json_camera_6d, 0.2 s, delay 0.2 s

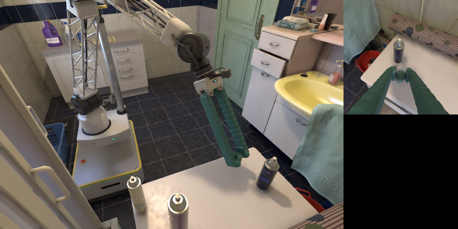R 239 150 661, 41 90 18, -73 44 -52, 34. Camera 619, -4 -80 -60
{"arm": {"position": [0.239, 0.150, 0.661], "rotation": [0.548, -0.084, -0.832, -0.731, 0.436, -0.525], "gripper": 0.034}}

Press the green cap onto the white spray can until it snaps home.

{"arm": {"position": [0.159, 0.121, 0.599], "rotation": [0.495, -0.054, -0.867, -0.786, 0.397, -0.473], "gripper": 0.032}}
